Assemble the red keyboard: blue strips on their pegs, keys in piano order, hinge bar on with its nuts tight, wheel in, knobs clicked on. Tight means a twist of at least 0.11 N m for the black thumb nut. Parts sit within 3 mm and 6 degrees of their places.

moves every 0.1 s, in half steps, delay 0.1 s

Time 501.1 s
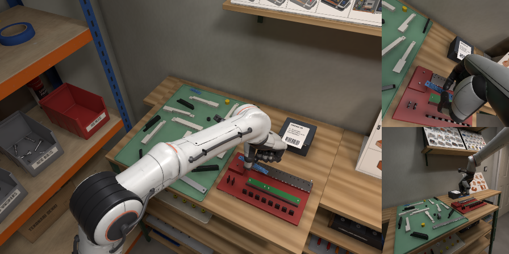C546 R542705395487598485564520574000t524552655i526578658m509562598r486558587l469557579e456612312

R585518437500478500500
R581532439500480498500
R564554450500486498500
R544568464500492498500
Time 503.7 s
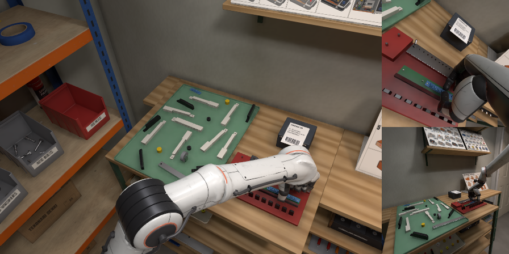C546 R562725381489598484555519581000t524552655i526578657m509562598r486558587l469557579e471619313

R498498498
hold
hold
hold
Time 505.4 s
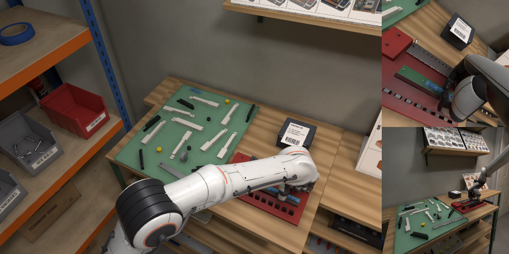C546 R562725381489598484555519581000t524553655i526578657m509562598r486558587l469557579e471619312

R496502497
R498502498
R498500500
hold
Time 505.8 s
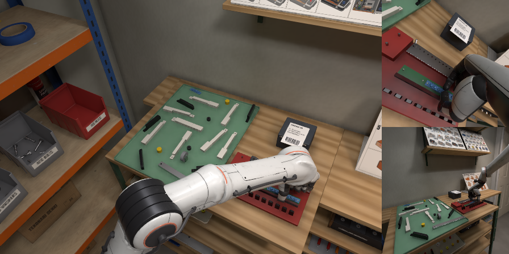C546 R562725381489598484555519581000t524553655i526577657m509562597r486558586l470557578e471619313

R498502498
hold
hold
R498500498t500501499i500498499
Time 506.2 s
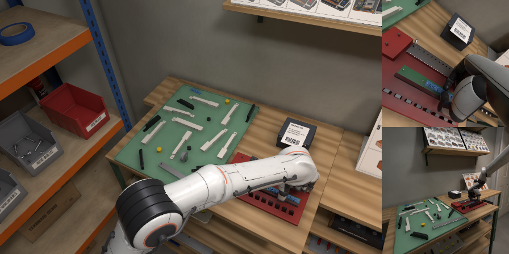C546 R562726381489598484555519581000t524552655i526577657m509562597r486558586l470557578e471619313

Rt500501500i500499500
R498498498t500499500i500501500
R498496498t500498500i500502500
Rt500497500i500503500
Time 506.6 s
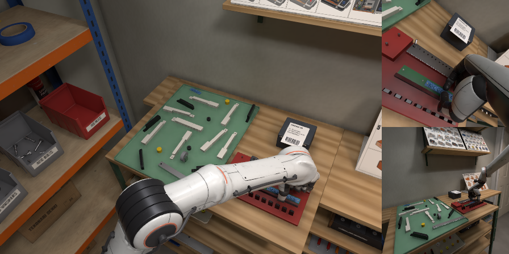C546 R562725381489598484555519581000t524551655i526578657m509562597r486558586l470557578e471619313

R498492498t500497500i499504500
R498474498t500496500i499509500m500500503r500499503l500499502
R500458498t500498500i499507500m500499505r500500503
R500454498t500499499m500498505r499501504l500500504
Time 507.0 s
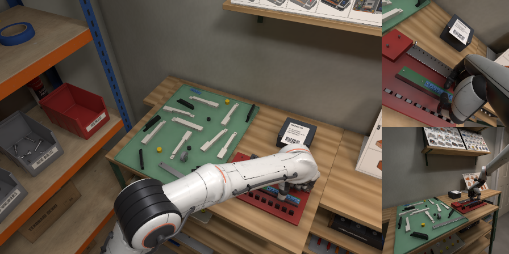C546 R562721380489598484555519581005t524547655i525586657m509562599r486558588l470556580e470618312

R498460498i500500499m500499504r500500503l500500502
R498476500m499500503r500500503l500500502
Ri500499500l500500502
Rm500501502r500499502
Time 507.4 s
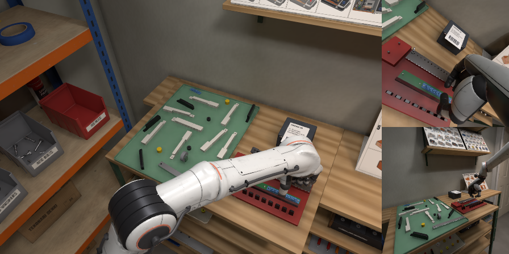C546 R562715381489598484555519581005t524547654i525586656m509561604r486558592l469556582e469617311

Rm500501502r500499502l501500502
R498496498
R498484498l501499501
R498470498
R498466498
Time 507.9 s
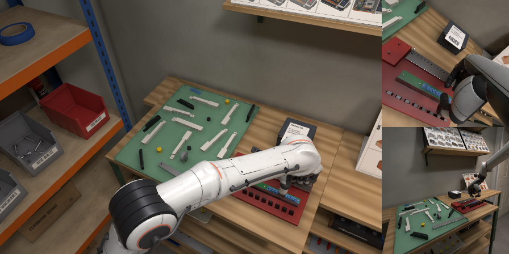C546 R562714381489598484555520581005t524547654i525586657m509561605r486557594l470556584e468616311

R498474496
R498486498
hold
hold
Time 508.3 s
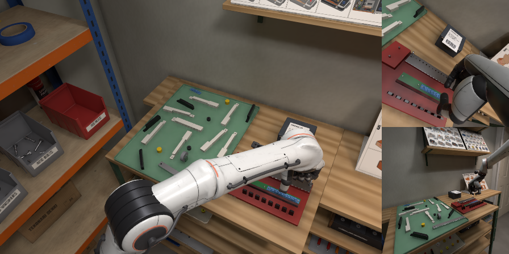C546 R562709381489598484555519581005t524547654i525586657m509561605r486557594l470555585e467616310

hold
Rt500499502i499502503
Rt500490511i497514514
Rt500473521i496537521
Rt498449519i495552515
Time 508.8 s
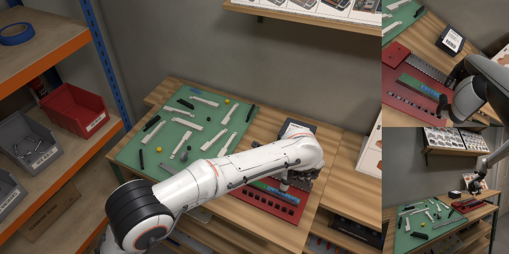C546 R562709381489598484555520581024t524537666i522603672m509562605r486557594l470555585e468616310

Rt499453511i499544505
Rt498465500i501524498
Ri502509498
Rt499493498
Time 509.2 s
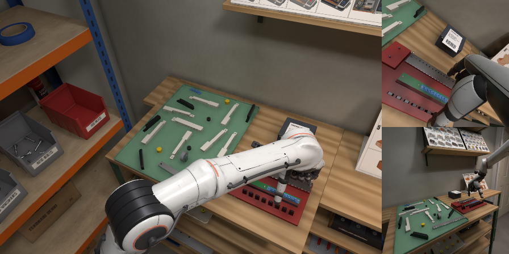C546 R562709381489598484555520581096t522487676i521647677m509562605r486557594l470555585e468616310

hold
hold
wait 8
R491482509500498500500t500509502i500490502
R479468523500494498500t500514502i500484502
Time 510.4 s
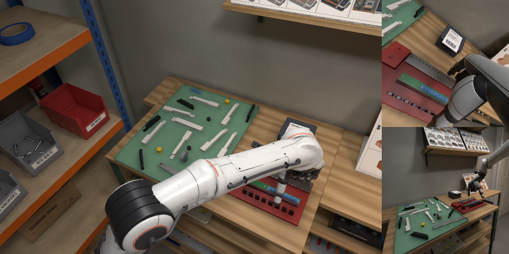C546 R561708381489598484554520582097t522486675i522646677m509562605r486557594l470555585e467616311

R459470545499482492500t500516501i500483501
R442480568498468488500t500511500i500487500
R433486579498456482500t500510500i500488500
R431490579499450480500t500512500i500487500
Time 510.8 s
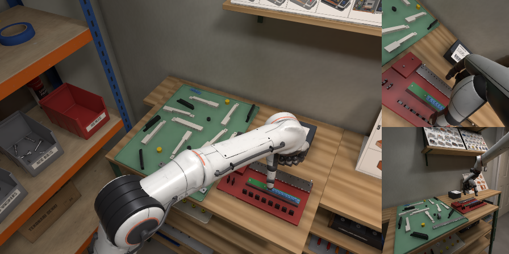C546 R551703395502598481536517592069t522503677i522626678m509562605r486557594l470555585e462614313

R431494577501448480500t500512500i500487500
R431496575504448481500t500510500i500488500
R431496575508446481500t500510500i500488500
R433496575510446483500t500510500i500490500
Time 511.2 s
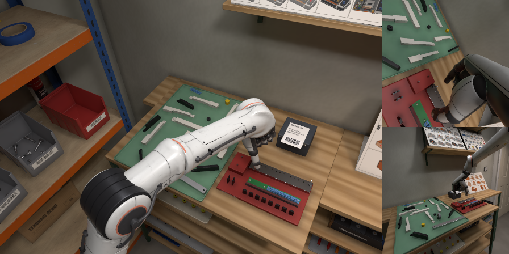C546 R537702413524596488499513599047t522517677i522609678m509562605r486557594l470555585e456613316

R433496573510448483500t500510500i500495500
R433496575512448484500t500509500i500497500
R435496573514446486500t500505499i500492499m500500499r500500499l500500499
R439498572517448488500t499500500i499499500m500501500r499500500l500501500
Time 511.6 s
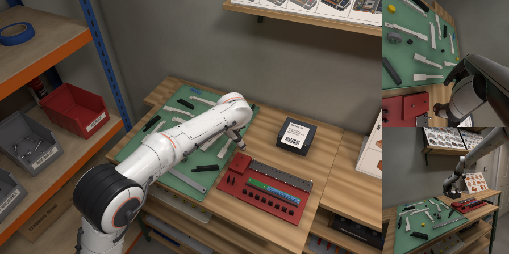C546 R523702431538592508461508592033t522528677i522603678m509561605r486557594l470555584e453613319

R442498570515456490500t500503500i500497500l501500500
R448498565513464492500t500502500i500503500m500500501r500500501l500500501
R458496552510478497500t500502500i500501500
R472498534
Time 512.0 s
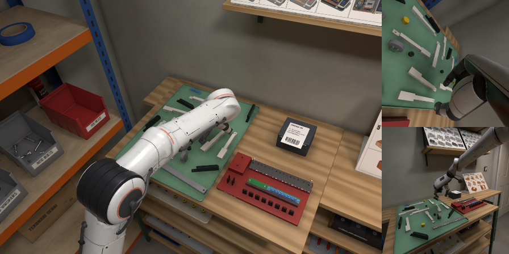C546 R511701447539588526438505578031t522530677i522603678m509562606r486557594l469555585e453615324

R488496516502498502500
hold
R500498498
hold
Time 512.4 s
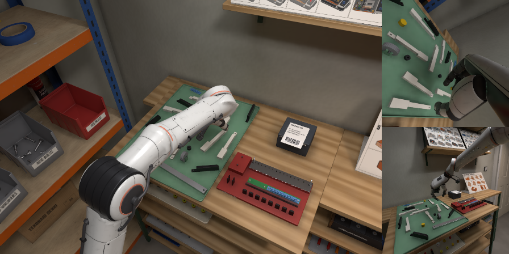C546 R510701448539588526437504578031t521530677i522603678m509562606r486557594l469555585e453616325

hold
B506505500
B516513500
B527522500
R498502502 B536529499
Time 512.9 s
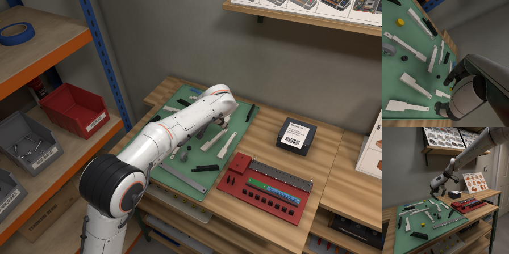C546 R509701456538588527437504578031t521530677i522603678m509562606r486557594l469555585e452616333

R498500500500500500500 B542534499
B545537500
B544537500
B541534499
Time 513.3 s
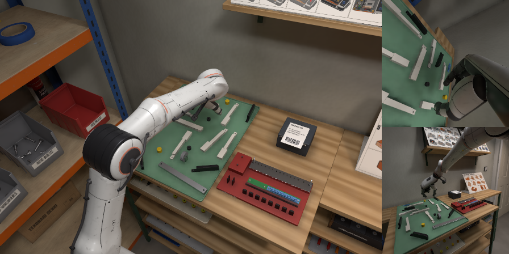C546 R505701478538588527437503578031t521530677i522603678m509562606r486557594l469555585e447616357

B535528499
B526521500
B515512500
hold
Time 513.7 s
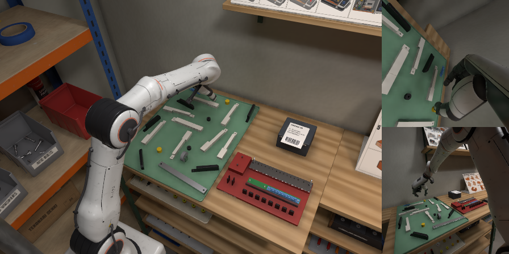C546 R501701495539588526438504578031t521530677i522603678m509562606r486557594l469555585e444615372

hold
hold
hold
R491500521
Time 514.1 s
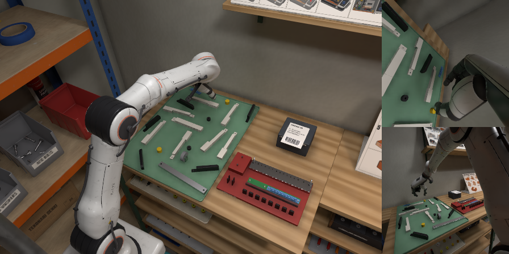C546 R502701495539588527438504578031t521530677i522603678m509562606r486557594l469555585e444616372

R481500543502496500500
R472504566502492498500
R468506581504488498500
R463506589506486497500
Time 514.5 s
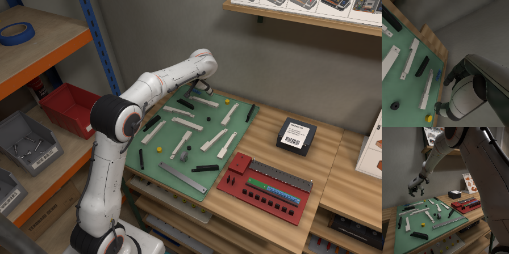C546 R496702509538588529433504575031t521530677i522603678m509562606r486557594l469555585e446621381

R463510591508486497500
R463522589508486497500
R466538581508486497500
R475558560508488499500
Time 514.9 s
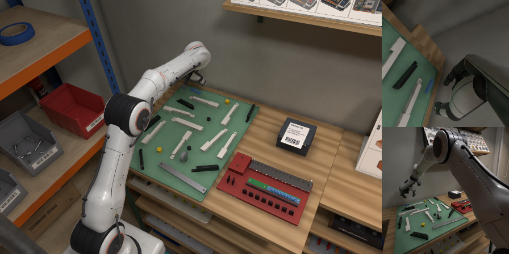C546 R489706527536586535427503568031t521530677i522603678m509562606r486557594l469555585e448633395

R485570538508490499500
R496558517
R498540502
R499518496
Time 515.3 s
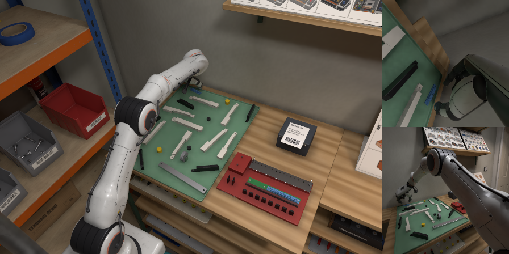C546 R486720535535585539423502564031t521530677i522603678m509562606r486557594l469556585e449639400

hold
R502498498
hold
hold
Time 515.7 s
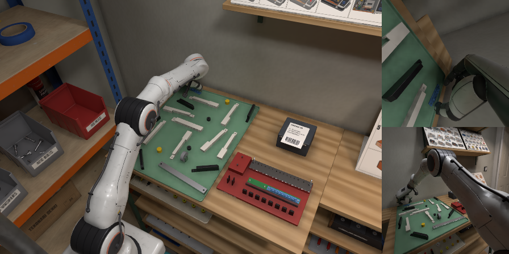C546 R486722535535585540423501564031t521530677i522603678m509562606r486557594l469556585e449640400

hold
R501496496
hold
hold
hold
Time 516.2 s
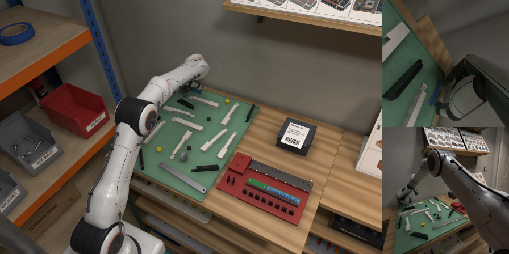C546 R486721535535585540423501564031t521530677i522603678m509562606r486557594l469556585e450639400

R501500496
R501502492
R500504488
R500504488500502500500
R503504492
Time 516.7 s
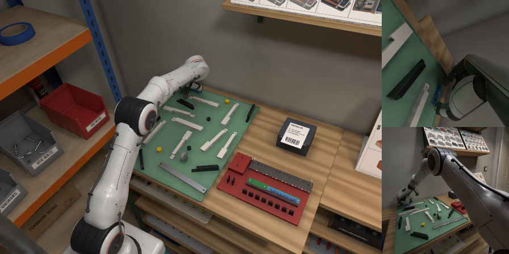C546 R486723533535585540424501565031t521530677i522603678m509562606r486557594l469556585e449638399

R503504494
R505502493
R507500491
R507500491
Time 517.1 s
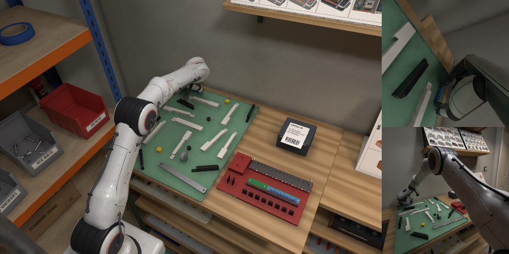C546 R487724532535585540424501565031t521530677i522603678m509562606r486557594l469556585e450638398

R503502494
R502504498
R500506498
R500506498
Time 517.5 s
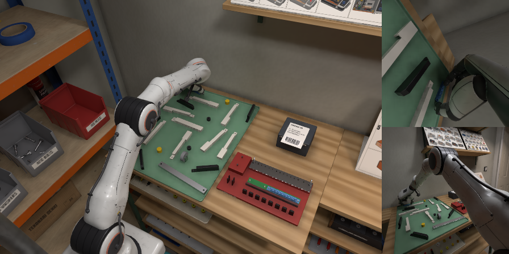C546 R488724531535585540424501565031t521530677i522603678m509562606r486557594l469556585e450638398

R500496498
hold
hold
hold
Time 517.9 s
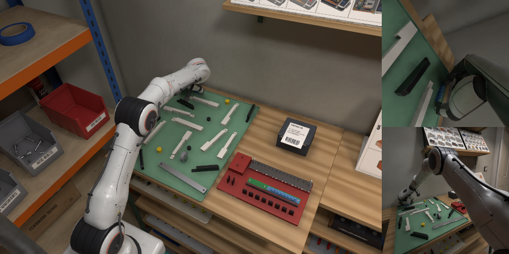C546 R488724531535585540424501565031t521530677i522603678m509562606r486557594l469556585e450638398

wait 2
Rt500505500
Rt500511500
Rt500502500i500498500r500500499l501500499
Rt500500499i500496499m500500496r500501496l501500497
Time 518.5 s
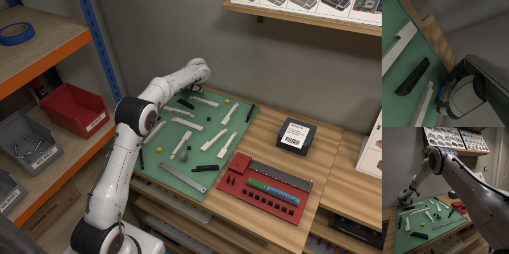C546 R488724531535585540424501565024t522537677i522603678m509562606r486557594l470555585e450638398

Rt500500499i500494499m500499495r500500496l501500496
Rr500500496
Rt500502500i500497500m500500496r500501496l500501497
Rm500501497l500501497
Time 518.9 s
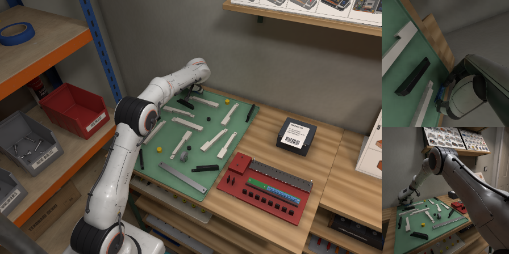C546 R488724531535585540424501565021t522537676i522597677m509561600r486557589l470556581e450638398

Rm500501497r499501497
Rt500501500i500499500
hold
Ri500499500
Rt500501500i500498500m500500499
hold
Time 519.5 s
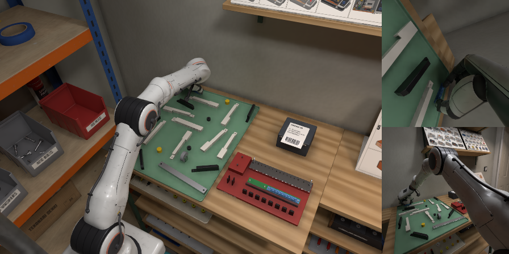C546 R488724531535585540424501565020t522537676i522596677m509562597r486558586l470557578e450638398

Rt500501500
Rt500501500
Rt500501500i500499500
hold
Rt500501500i500498500
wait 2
Rt500501500i500498500
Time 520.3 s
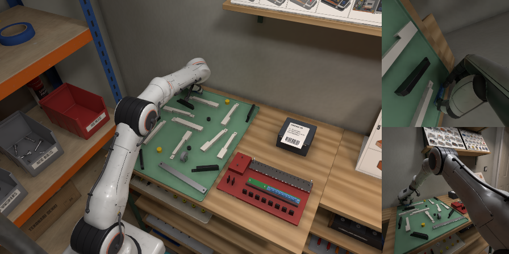C546 R488724531535585540424501565018t522539676i522595678m509562596r486558586l470557578e450638398

hold
Rt500501500
Rt500502500i500498500
hold
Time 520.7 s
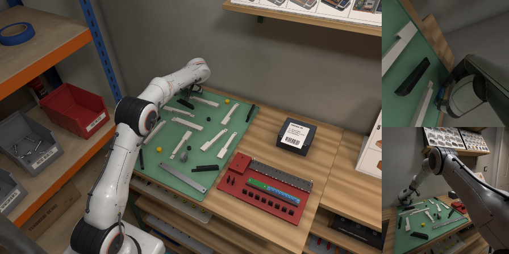C546 R488724531535585540424501565015t522541676i522594678m509562596r486558586l470557578e450638398

Ri500497500
hold
Rt500502500
Ri500497499
Ri500497499
R501494496t500501500i500498500
R499482496t500499500i500501501
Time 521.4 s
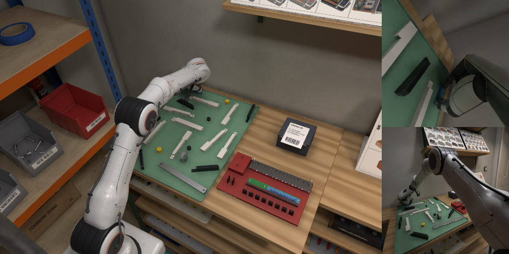C546 R488724531535585540424501565014t522542676i522592678m509562596r486558586l470557578e450638398

R500478498t500498500i500502501
R500484498t500497500i500502500m500500503r500500503l500500502
Rm500500506r500499504l501499503
Rm500500507r500498504l501498504
